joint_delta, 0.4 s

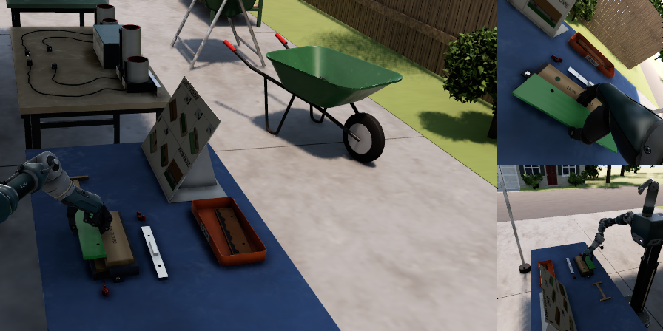R joints 32 63 -61 129 21 -69 69, 439 -181 65, 2 0 -100, 100 0 2, 49, tips 15 14 124, 24 78 125, 6 78 125, -10 42 56, -22 42 51. Torso joints 781. Base. Camera 266 -1697 999, 34 84 -43, 94 -33 8

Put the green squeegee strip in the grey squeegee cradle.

R494498498495492506502485t502530493i499484497m499485496r500500500l501500500 B500500500
